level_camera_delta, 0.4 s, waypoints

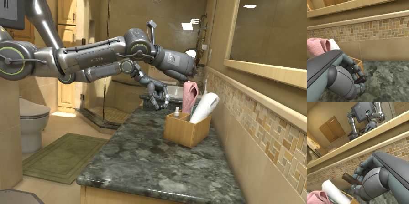R 121 69 806, 28 44 86, 95 1 -31, 12, tips 18 40 148, 29 70 149, 8 70 149, -12 51 66, -26 50 60. L 60 252 987, 27 88 -38, -94 15 -31, 14, tips 18 -39 148, 28 -72 149, 7 -71 149, -12 -51 67, -26 -49 61. Camera 453, 2 23 97, 99 -10 0

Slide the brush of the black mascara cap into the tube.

R500500500500500500488t503523492i498488496m499490496r500500499l501500500 L547386450449473483486t502485495i499508498m500507497r500500500l501501500
